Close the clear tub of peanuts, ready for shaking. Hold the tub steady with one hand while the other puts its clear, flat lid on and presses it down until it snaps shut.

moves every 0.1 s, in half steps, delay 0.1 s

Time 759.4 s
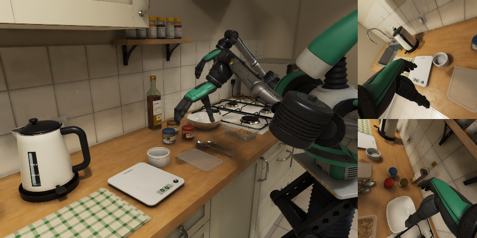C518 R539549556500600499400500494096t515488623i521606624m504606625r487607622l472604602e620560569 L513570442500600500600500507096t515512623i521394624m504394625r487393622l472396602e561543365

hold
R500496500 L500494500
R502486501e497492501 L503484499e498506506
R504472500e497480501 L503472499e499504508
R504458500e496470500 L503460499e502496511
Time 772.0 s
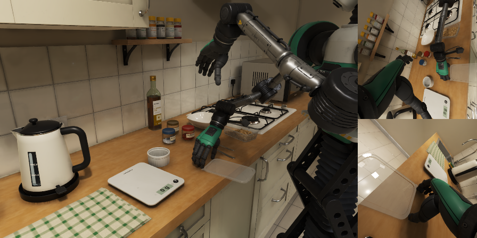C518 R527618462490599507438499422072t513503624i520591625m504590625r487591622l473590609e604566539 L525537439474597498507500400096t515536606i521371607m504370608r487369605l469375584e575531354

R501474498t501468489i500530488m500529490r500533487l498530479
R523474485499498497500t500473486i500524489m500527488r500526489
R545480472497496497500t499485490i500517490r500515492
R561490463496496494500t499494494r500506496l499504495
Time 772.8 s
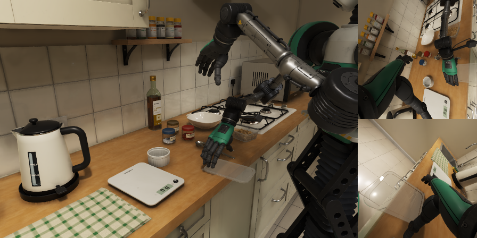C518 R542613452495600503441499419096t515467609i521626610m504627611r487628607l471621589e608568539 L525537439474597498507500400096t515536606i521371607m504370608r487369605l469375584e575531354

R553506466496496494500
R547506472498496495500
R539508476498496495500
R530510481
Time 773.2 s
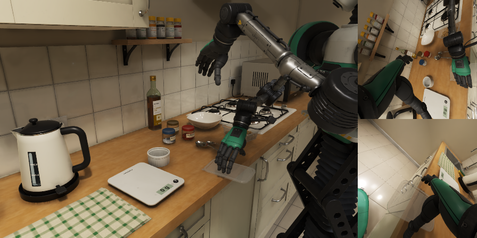C518 R553615445499600500443500418096t515467609i521626610m504627611r487628607l471621589e610570538 L525537439474597498507500400096t515536606i521371607m504370608r487369605l469375584e575531354

R523514485497498497500
R512518492
R503522497
R500526500
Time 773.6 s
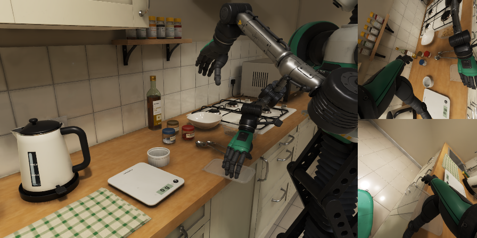C518 R557617442501600499444499417096t515467609i521626610m504627611r487628607l471621589e612571537 L525537439474597498507500400096t515536606i521371607m504370608r487369605l469375584e575531354

R502526501
R502524501
R500518500
R500510500
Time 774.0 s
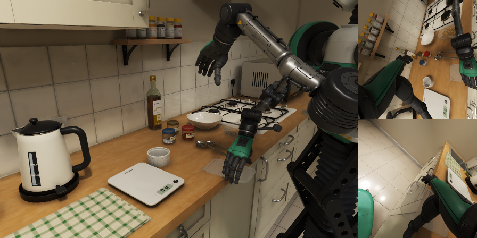C518 R557623443501600499444499417096t515467609i521626610m504627611r487628607l471621589e613572536 L525537439474597498507500400096t515536606i521371607m504370608r487369605l469375584e575531354

hold
hold
hold
R500498500t500505504i500495504m500495504r500495505l501494506
Rt500510508i500489509m500489509r500489509l501489510
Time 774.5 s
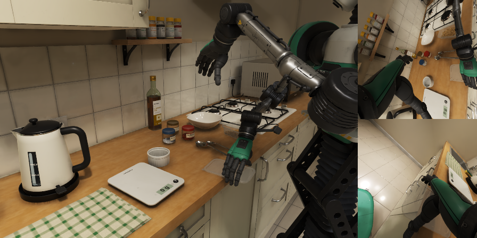C518 R557624443501600499444499417096t515467609i521626610m504627611r487628607l471621589e613572536 L525537439474597498507500400096t515536606i521371607m504370608r487369605l469375584e575531354

R500496500t500511508i500489509m500489509r500488509l501488510
Rt500508505i500488508m500488508r500487509l500495504
R500496500t500505503m500494503r500494504l500497502
Rt500496498i500499500m500494503r500494503
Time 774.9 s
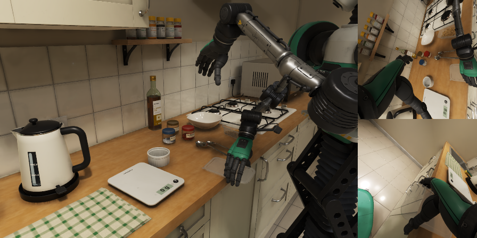C518 R557623443501600499444499417096t515477617i521614620m504612622r487613619l472607601e613572536 L525537439474597498507500400096t515536606i521371607m504370608r487369605l469375584e575531354

R500496500t500494496i500497501m500500499r500495502l499498501
Rt500499499i500496502m500499500
Rt500505502i500492504m500498501r500499501l499503498
R500498500r500496501l500501500
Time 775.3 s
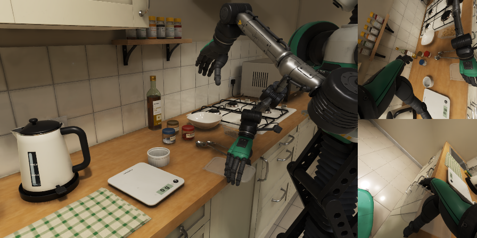C518 R557623443501600499444499417096t515474615i521611622m504611622r487609621l472603603e613572536 L525537439474597498507500400096t515536606i521371607m504370608r487369605l469375584e575531354

R500496500t500505502i500494502
Rt500505502i500492503m500497501r500497501l500498501
Rm500497501r500501500
Rt499503501i500492503r501500500
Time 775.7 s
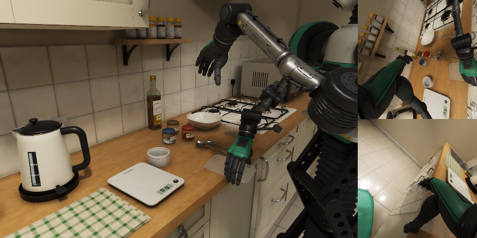C518 R557622443501600499444499417096t516479617i521610622m504607624r487608621l472602603e613572536 L525537439474597498507500400096t515536606i521371607m504370608r487369605l469375584e575531354

Rr500498501
hold
R500496500
R499482504
R495466509t498500500i500492503r500497501
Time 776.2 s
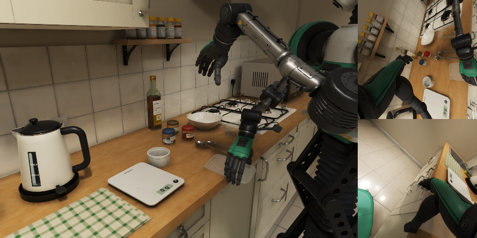C518 R557622443501600499444499417096t516480618i521610622m504606624r487608621l472602604e613572537 L525537439474597498507500400096t515536606i521371607m504370608r487369605l469375584e575531354

R490446520500502500500
R487432534500504500500 L502500501
R486426555498508499500 L510504508502504501500
R484428571498510499500 L520510520503508503500
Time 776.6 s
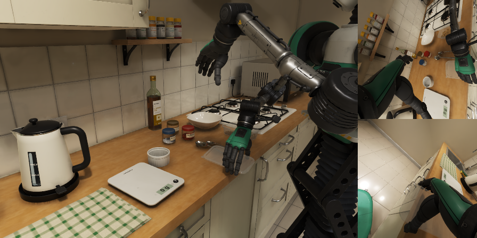C518 R555612446500600499443499418096t515479618i521610623m504606624r487607622l472602604e611569540 L525537439474597498507500400096t515536606i521371607m504370608r487369605l469375584e575531354

R488438585498512499500 L534516534504514508500
R491448593496512499500 L545524546505516510500
R495462600496512499500 L558532558506522513500
R498470604496512499500 L565540567508526514500
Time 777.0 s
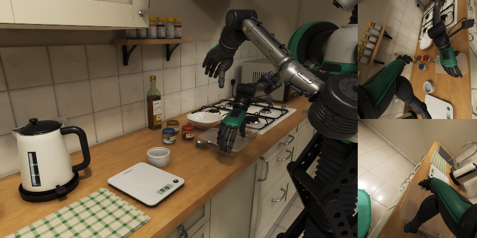C518 R552599463500600496437497423096t515479618i521610623m504606624r487607622l472602604e615556554 L531540445470595503499503400096t515536606i521371607m504370608r487369605l469375584e576534355

R502478599498510499500 L564542569508526514500
R505484596498510499500i499492503r501496501 L558540567508524514500
R507492586498510499500 L551536557508522512500
R510496572498508499500e468304499 L543534550507520509500
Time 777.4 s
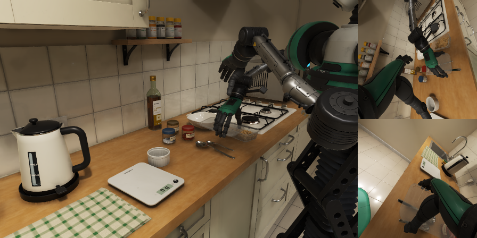C518 R552594483500600494431495428096t515479618i521610623m504606624r487607622l472602604e620527568 L543548460462591514481507402096t515536606i521371607m504370608r487369605l469375584e577542358

R510496566498506499500 L539532544507518509500
R513498573498508499500 L541536550507520511500
R517502592498512499500 L552544562508524512500
R526506603498512499500 L559550571510526514500
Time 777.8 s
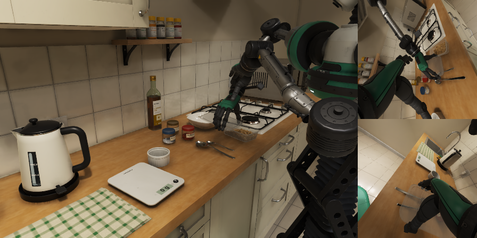C518 R554594498500600492427494432096t515479618i521609623m504606624r488607622l472602604e616493566 L552555470458588524466509406096t515536606i521371607m504370608r487369605l469375584e578547362

R531508605496512499500 L560556574509528516500
R537512601496512499500 L556558572509528516500
R540516598498512499500 L553560571510528514500
R540518587498508499500 L552560573510528514500
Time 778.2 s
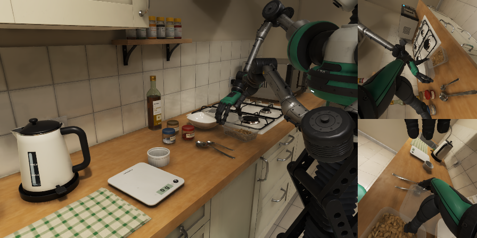C518 R561596521499599490421493440096t515479618i521609623m504606624r488607622l472602604e614475557 L565568487455580539446510417096t515536606i521371607m504370608r487369605l469375584e581556372

R538516576 L552562573512528515500
R533516559 L549566569512528515500
R525512541i500493502m500499501r500497501l500499501 L545570568510528514500
R517508523 L541572567510528514500
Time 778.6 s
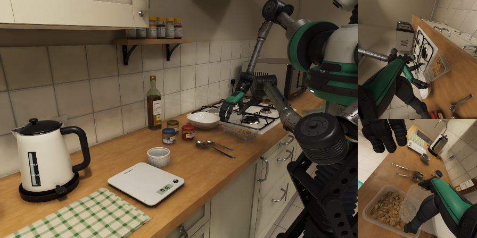C518 R568599535499599489419492442096t515479618i521609623m504606624r488607622l472602604e614474557 L574579501456573552431509428096t515536606i521371607m504370608r487369604l469375584e583560378

L538578563510528514500
R501500503 L530576556508522512500
R500500500500502500500 L521570546505512508500
L513558533
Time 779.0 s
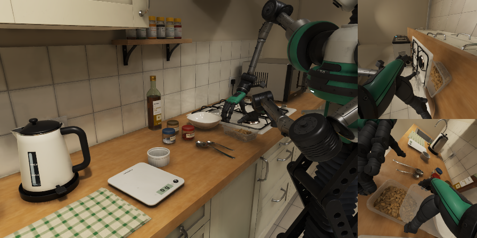C518 R570600538499599489419493442096t515479618i521609623m504606625r488607622l472601604e614475557 L583596516460565564418505443096t515536606i521371607m504370608r487369605l469375584e586564390

L507544522500502500500
L502528511
hold
R498498499 L500502500
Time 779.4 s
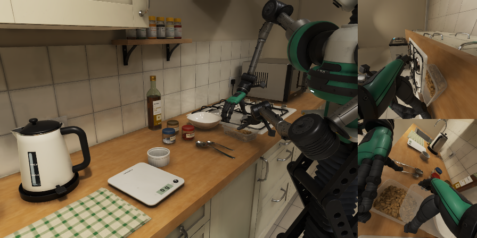C518 R570600538499599489419492442096t515479618i521609623m504606625r488607622l472601604e614475557 L584604520460565565417505444096t515536606i521371607m504370608r487369605l469375584e587565394

hold
hold
L501508498506500502500
L501516498511500506500
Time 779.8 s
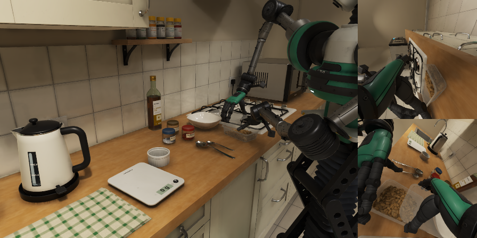C518 R570600538499599489419492442096t515479618i521609623m504606625r488607622l472601604e614475557 L584604520460565565417505444096t515536606i521371607m504370608r487369605l469375584e587565394

L501528496516498508500
L503532499522500510500e512514485
L503536499523500513500e511512487
L500536500523498513500
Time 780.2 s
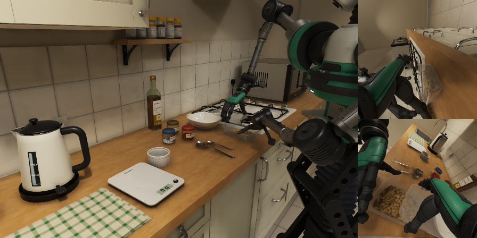C518 R570600538499599489419492442096t515479618i521609623m504606625r488607622l472601604e614475557 L584609520456553573417507445096t515536606i521371607m504370608r487369605l469375584e590568391

L499534502521498512500
L497530503519498511500
L497522503516500508500
L497516503512500507500
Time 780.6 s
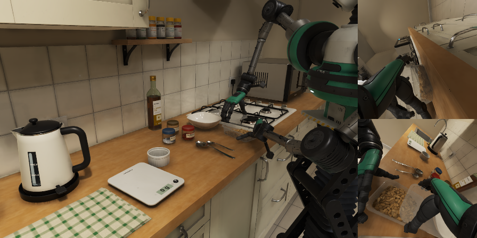C518 R570600538499599489419492442096t515479618i521609623m504606625r488607622l472601604e614475557 L584616521452539578417508445096t515536606i521371607m504370608r487369604l469375584e602577391

L497508501509500505500
hold
hold
hold
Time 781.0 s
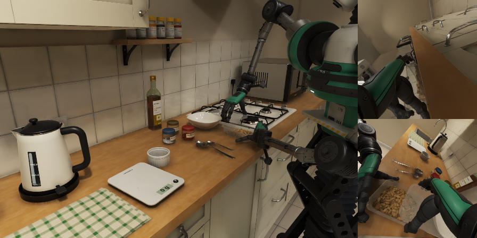C518 R570600538499599489419492442096t515479618i521609623m504606625r488607622l472601604e614475557 L583617521451534580417509446096t515536606i521371607m504370608r487369604l469375583e607579392

Lt503499504i502505506m500505507r497504506l492500500
Lt507489511i501505506r497503505
Lt503479515i501508507m500505507r497502504
Lt495480511i500512507m500502504r499497499
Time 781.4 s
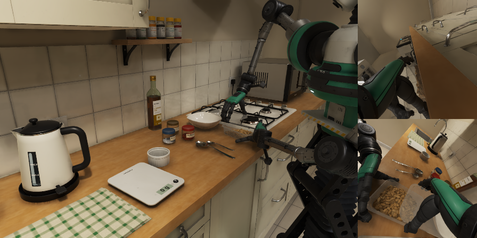C518 R570600538499599489419492442096t515479618i521609623m504606625r488607622l472601604e614475557 L583617521451534580417508445096t520531613i522375612m504374614r485372609l462375584e606579392

Lt494481508i500513507m500499502r499495498
Lt496484504i499512506m500497501r500495498
Li499512505m500496500r500496498
Lt500495500i499512504m500495499r500495497
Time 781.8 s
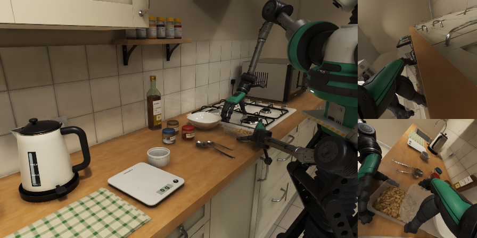C518 R570600538499599489419492442096t515479618i521609623m504606625r488607622l472601604e614475557 L583617521451534580417508446096t515506624i522390620m504372617r484366607l461375583e606579392

Lt502498500i499513505m500495499r500495497
Lt501498500i500513504m500495498r500496497
Lt500497500i500514503m500495498
Li500515503m500495498
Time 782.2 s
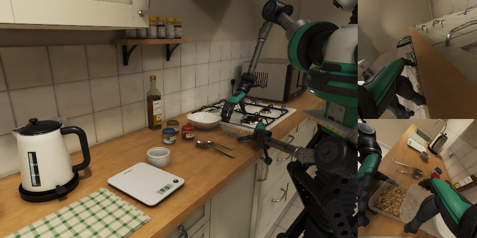C518 R570600538499599489419492442096t515479618i521609623m504606625r488607622l472601604e614475557 L583617521451534580417509446096t516508623i521396623m504366616r484361604l461375583e607579392

Lt483493499m501500500
Lt487499500i500506502m500500501
L500502500t488499500m501500500
L500504500t492499500
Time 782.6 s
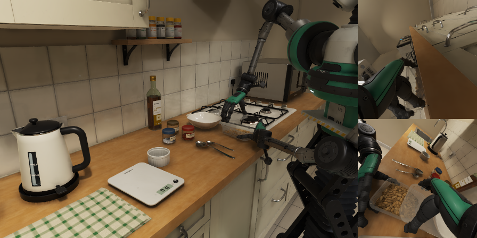C518 R570600538499599489419492442096t515479618i521609623m504606625r488607622l472601604e614475557 L583617521451534580417509446096t503509621i521401625m504363615r484361603l461375583e607579392

Lt496497500m500499499
hold
hold
L498502499504500495500
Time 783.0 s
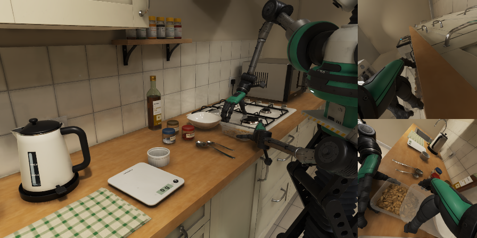C518 R570600538499599489419492442096t515479618i521609623m504606625r488607622l472601604e614475557 L583618521451534580417509445096t500509620i521402625m504363614r484361603l461375583e607579392

L496506499508500490500
L499506497509500488500
L499506497507500492500
hold
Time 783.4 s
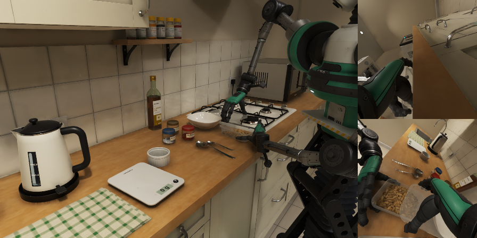C518 R570600538499599489419492442096t515479618i521609623m504606625r488607622l472601604e614475557 L583619521454533582417517446096t500509620i522402625m504363614r484361603l461375583e612581394

hold
L500500500500500500500
hold
Lt502500500i500501500
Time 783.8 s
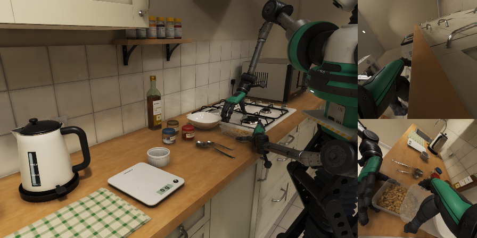C518 R570600538499599489419492442096t515479618i521609623m504606625r488607622l472601604e614475557 L583619521454533582418518446096t500509620i521401625m504363614r484361603l461375583e613582394

hold
Lt501500500
Li500501500
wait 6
R510504485498498499500
R518508468498496499500
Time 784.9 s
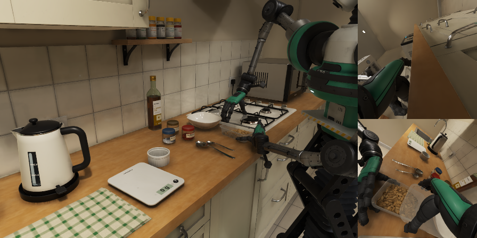C518 R571600537499599488419492442096t515479618i521609623m504606625r488607622l472601604e614475557 L583619521454533582418518446096t500510620i522401625m504363614r484361603l461375583e613581394

R528516453496494499500e507514511
R532522448496494499500e507522515
R527524455494496498500
R518522468496496499500i500495502m500499500l500501500
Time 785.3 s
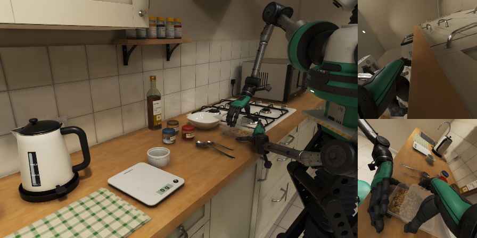C518 R576604528500599486421492439096t515479618i521609623m504606625r488607622l472601604e616479560 L583619521454533582418518446096t500510620i522401625m504363614r484361603l461375583e613581394

R508514484
hold
R500498500
hold
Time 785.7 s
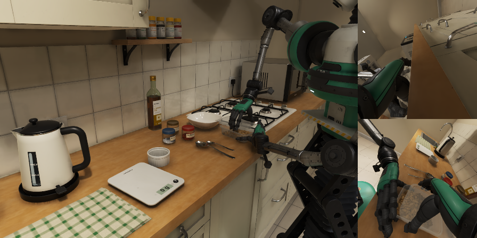C518 R577606526501599485422491438096t515479618i521609623m504606625r488607622l473600604e616481561 L583619521454533582418518446096t500510620i522401625m504363614r484361603l461375583e613581394

R501500498
R505504493498500499500
R507508486
R509512482498500499500
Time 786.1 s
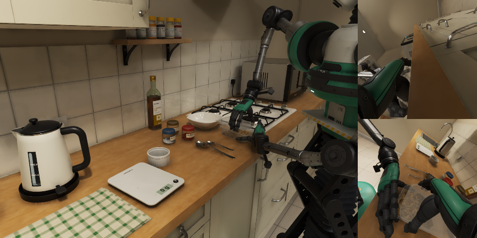C518 R578607524501599484422491438096t515479618i521609623m504606625r488607622l473600604e616482562 L583619521454533582418518446096t500510620i522401625m504363614r484361603l461375583e613581394

R509514482
R507514486498500499500
R503512491
R501512496
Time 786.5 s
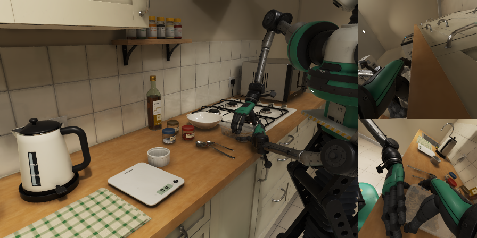C518 R580610521502599483422491439096t515479618i521609623m504606625r488607622l473601604e618486564 L583619521454533582418518446096t500510620i522401625m504363614r484361603l461375583e613581394

R500512500
R499512502r500496501l499500500
R500510500
hold
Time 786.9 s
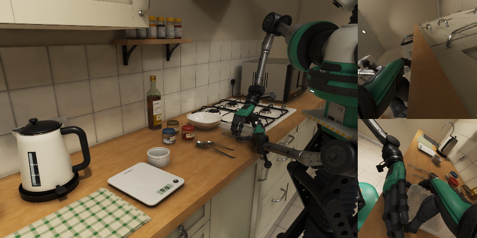C518 R580612521501599483422490438096t516479618i521610623m504605625r488607622l472600604e618489565 L583619521454533582418518446096t500510620i522401625m504363614r484361603l461375583e613581394

hold
hold
hold
R500500500500500500500
hold
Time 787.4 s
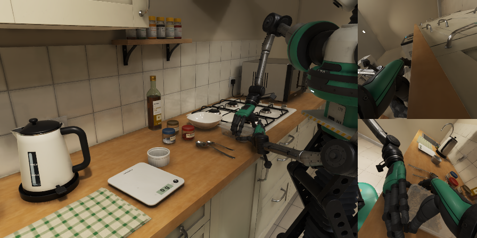C518 R580612521501599483422490439096t516479618i521610623m504605625r487607622l472600604e618489565 L583619521454533582418518446096t500510620i522401625m504363614r484361603l461375583e613581394

hold
hold
R500500500500500500500
hold
hold
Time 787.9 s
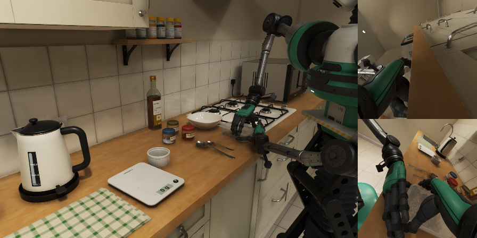C518 R580612521500599483422489439096t516479618i521609623m504605625r487607622l472600605e618489565 L583619521454533582418518446096t500510620i522401625m504363614r484361603l461375583e613581394

hold
Rr500497501l501501500
R500500500501500498500i500497501r500499500
R501502498t500499500i500501500r500501500l500499500
R501502498501500498500t497499500m500501500
Rt501498499i500501499m500502500r500501499l500499501
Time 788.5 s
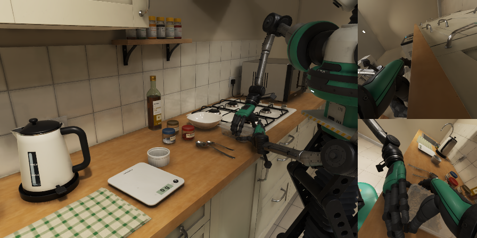C518 R580612521501599483422490439096t516478617i521611622m504606625r487608621l472601604e618489565 L583619521454533582418518446096t500510620i522401625m504363614r484361603l461375583e613581394

Rt505497498i500501499m500503499r500502499l500501500
Rt505496497i500503497m500504498r500503498
Rt499491494i500511492m500512492r500511492l500510494
Rt495493494i500509493m500512492l499516488
